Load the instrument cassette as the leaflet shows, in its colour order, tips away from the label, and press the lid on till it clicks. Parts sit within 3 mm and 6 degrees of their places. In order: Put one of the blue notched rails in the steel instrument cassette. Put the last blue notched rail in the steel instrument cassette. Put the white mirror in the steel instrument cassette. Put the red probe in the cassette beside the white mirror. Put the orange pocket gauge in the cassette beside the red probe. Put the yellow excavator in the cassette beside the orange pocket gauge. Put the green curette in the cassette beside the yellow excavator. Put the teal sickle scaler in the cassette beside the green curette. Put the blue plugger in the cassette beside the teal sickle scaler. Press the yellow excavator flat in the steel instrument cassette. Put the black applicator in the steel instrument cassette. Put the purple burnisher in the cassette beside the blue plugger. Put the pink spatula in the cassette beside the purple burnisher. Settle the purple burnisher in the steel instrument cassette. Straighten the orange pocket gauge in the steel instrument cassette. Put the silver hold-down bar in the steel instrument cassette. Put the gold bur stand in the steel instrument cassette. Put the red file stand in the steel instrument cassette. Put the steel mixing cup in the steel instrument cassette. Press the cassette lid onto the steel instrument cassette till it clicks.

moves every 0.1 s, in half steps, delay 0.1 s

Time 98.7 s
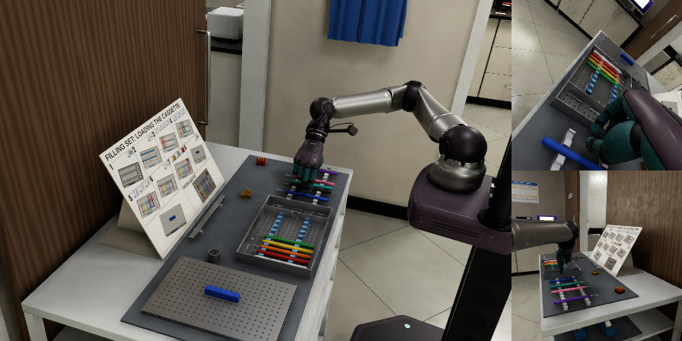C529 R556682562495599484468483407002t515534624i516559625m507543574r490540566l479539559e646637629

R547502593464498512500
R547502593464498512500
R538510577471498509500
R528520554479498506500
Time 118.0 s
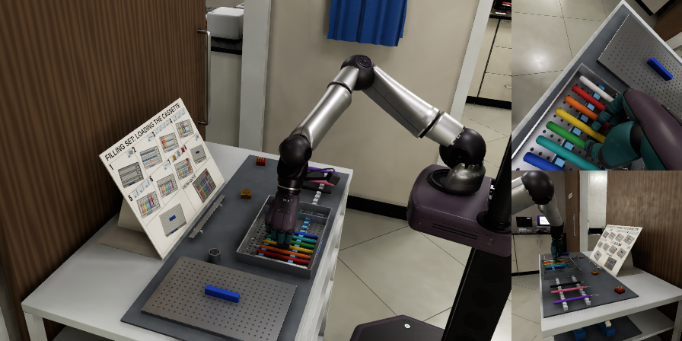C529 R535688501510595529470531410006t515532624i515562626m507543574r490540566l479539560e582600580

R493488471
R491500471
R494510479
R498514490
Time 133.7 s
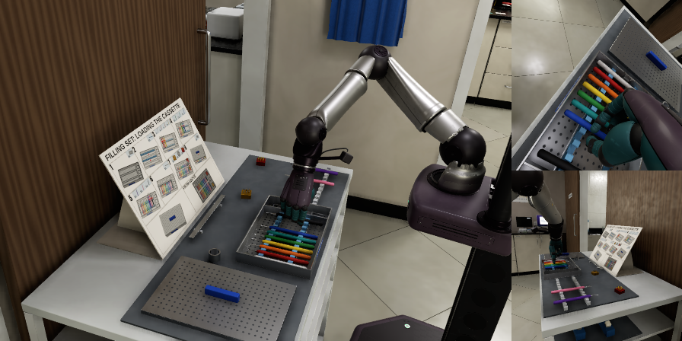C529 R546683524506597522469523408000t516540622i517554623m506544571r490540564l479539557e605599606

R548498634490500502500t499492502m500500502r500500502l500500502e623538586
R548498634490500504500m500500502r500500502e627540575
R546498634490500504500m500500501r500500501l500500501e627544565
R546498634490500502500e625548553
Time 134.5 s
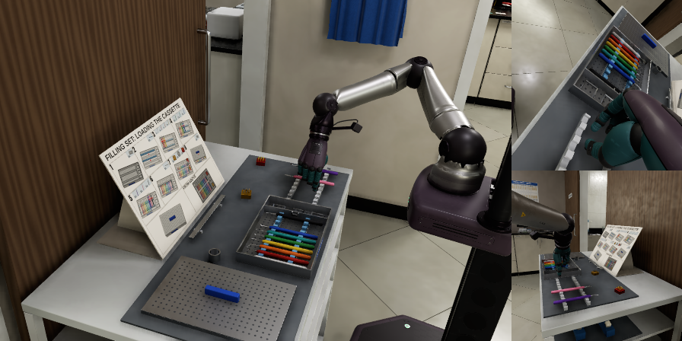C529 R561683569503600509468510406004t515533624i515561626m506543574r490540566l478539560e647615626

R545498632490500504500e589542507
R545498630490500502500e576540503
R542500625492500501500e563538501
R534510600494500501500
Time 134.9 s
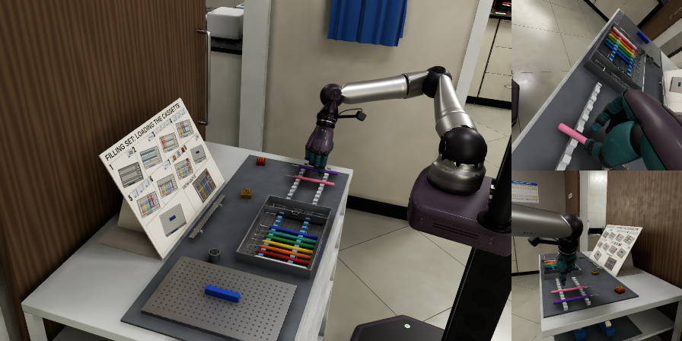C529 R568682592501600503467503406004t515533624i515561626m506543574r490540566l478539560e662622627

R524520569496500501500
R512518536
R507510515
hold
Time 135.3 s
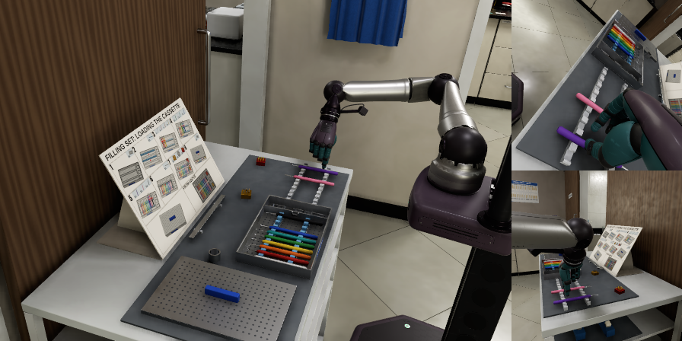C529 R572685604500600500467500406004t515533624i515561626m506543574r490540566l478539560e665626628

hold
hold
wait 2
R499498496
R499498494
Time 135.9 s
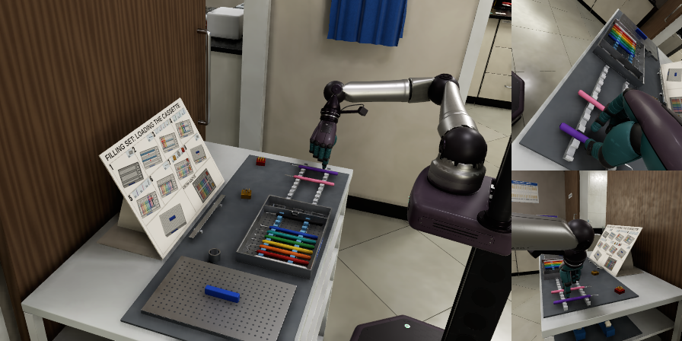C529 R572685604500600500467500406004t515533624i515561626m506543574r490540566l478539560e665626628

hold
hold
hold
R492506503
R485514509
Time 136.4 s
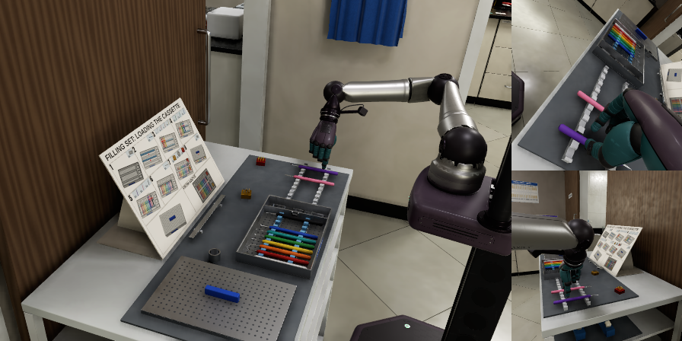C529 R572685604500600500467500406004t515533624i515561626m506543574r490540566l478539560e664625628

R480520512
R481524509
R487524504
R494522503
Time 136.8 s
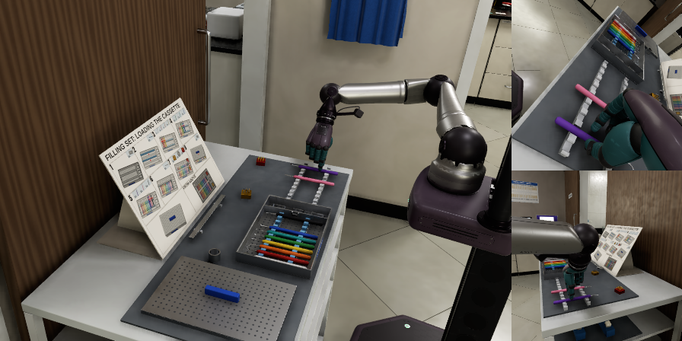C529 R568689606500600500467500406004t515533624i515561626m506543574r490540566l478539560e661628628

R500516500
hold
hold
hold
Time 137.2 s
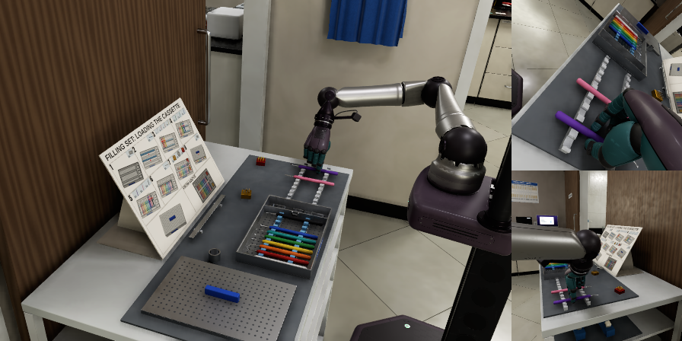C529 R568692606500600500467500406004t515533624i515561626m506543574r490540566l478539560e660629629

Rt500504501i501494500
hold
Rt500505500i501493500
Rt500503499i500496499
Rt501507497i501492497m500500499r500500499l501500499
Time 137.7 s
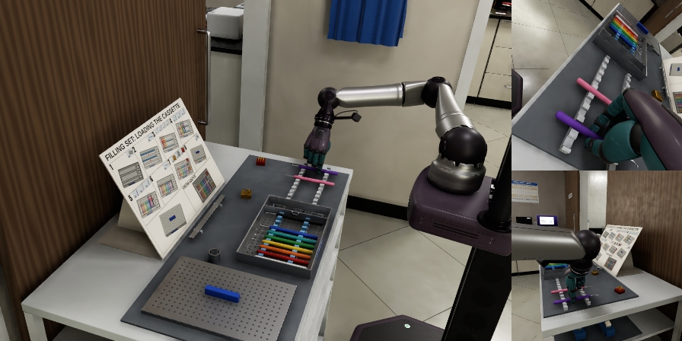C529 R568692606500600500467500406000t515535625i516558627m506543574r490540566l478539560e661629629

Rt501511496i502488495m500500497r500500497l501500497
R500496498t501513496i502487495
R500478498t501512496m500500497r500500497l501500497
R499460494m500500497r500500497l501500497
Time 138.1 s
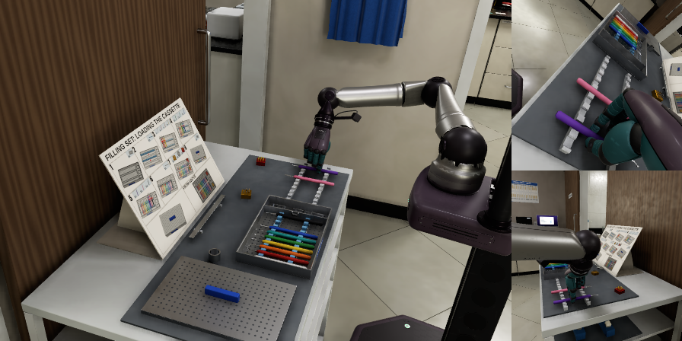C529 R568691606500600500467500406000t515536624i516556626m506544571r490540563l479539557e660628629

R493448471498502500500m500500497e500482498
R484448442498500500500m500500497r500500497l500500498
R474464411498500500500m500500497r500500497l500500498
R467480390498498502500
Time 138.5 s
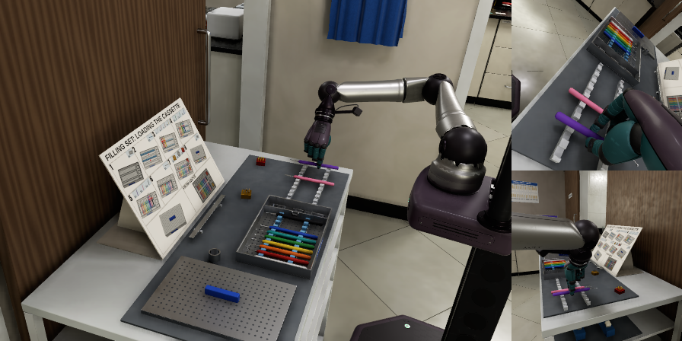C529 R566683600500600500466500406000t515536624i516556626m506544568r490540560l479539554e659624628

R465494378m500500497r500501498l500501498e451488500
R462498375496500503500e443490500
R462498375e437490499
R462498375m500501498r499501499l500501499e430486496
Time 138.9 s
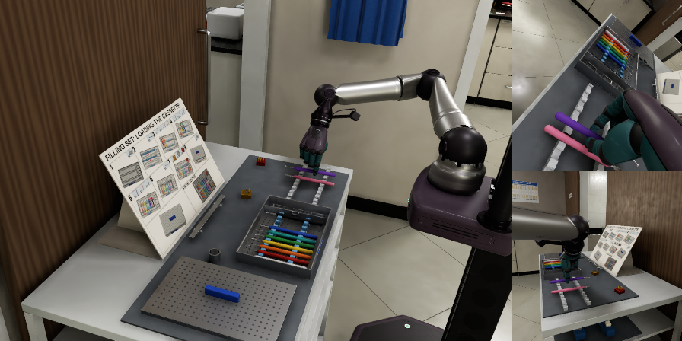C529 R560682580499600499467498406000t515536624i516556626m507544565r491541558l479540552e649622628

R464498374498500502500
R464498374496498503500
R464498374r500501499l500501499
R464500374e407484478
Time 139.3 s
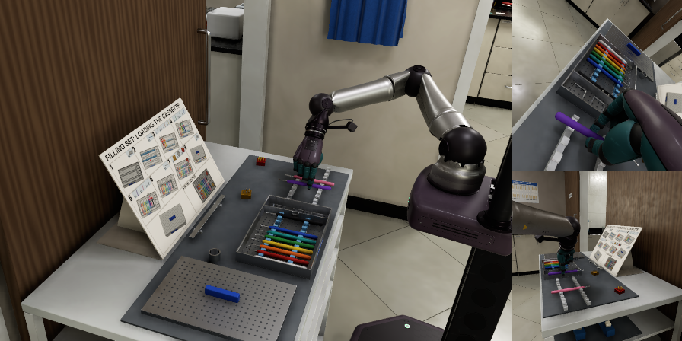C529 R553682559499600497467497405000t515536624i516556626m507545563r490541557l478541551e635618626

R464500374496500503500
R464498374
R465498378
R466500384
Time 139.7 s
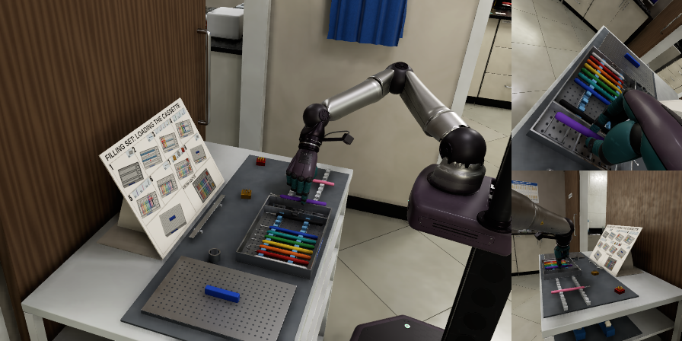C529 R547682537498600496468496405000t515536624i516556626m507545563r490542556l478542551e618614620

R474510409498500502500
R483522438e445508473
R493520469e469516487
R498512486498500500500e487514498
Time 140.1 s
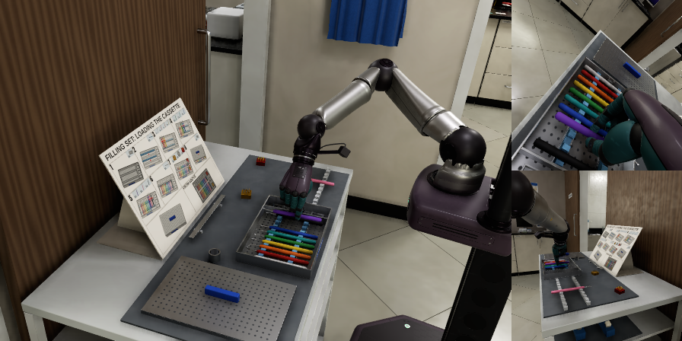C529 R542684522498600496468495405000t515536624i516556626m507545563r490542556l478542551e607613614

Re498504500
hold
hold
hold
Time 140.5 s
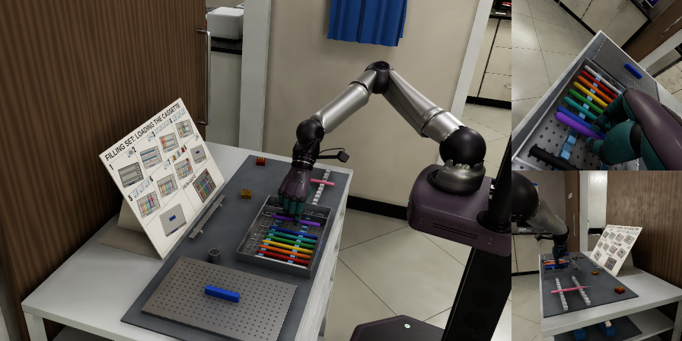C529 R542686521498600495468494406000t515536624i516556626m507545563r490542556l478542551e607614614

hold
R504498501
R505498503
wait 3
R502510500494504503500
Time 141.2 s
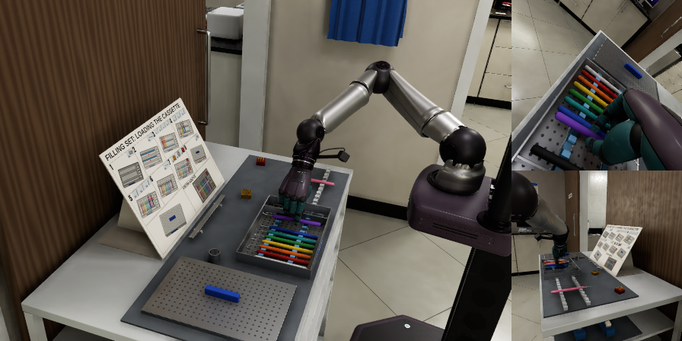C529 R542685522498600495468494405000t515536624i516556626m507545563r490542556l478542551e607614614

R502522500491506506500
R504528499491506506500
R502524500
R502514500
